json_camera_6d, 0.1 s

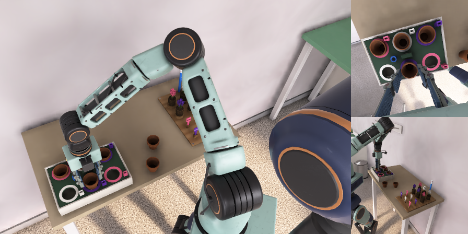R -288 204 1006, -8 63 77, 87 -34 37, 50. Base. Camera 1018, 7 -63 -77
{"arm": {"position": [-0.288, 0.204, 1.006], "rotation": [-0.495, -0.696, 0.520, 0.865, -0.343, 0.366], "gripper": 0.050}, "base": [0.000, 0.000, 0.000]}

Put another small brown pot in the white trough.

{"arm": {"position": [-0.290, 0.212, 1.015], "rotation": [-0.496, -0.696, 0.520, 0.865, -0.342, 0.367], "gripper": 0.045}, "base": [0.000, 0.000, 0.000]}
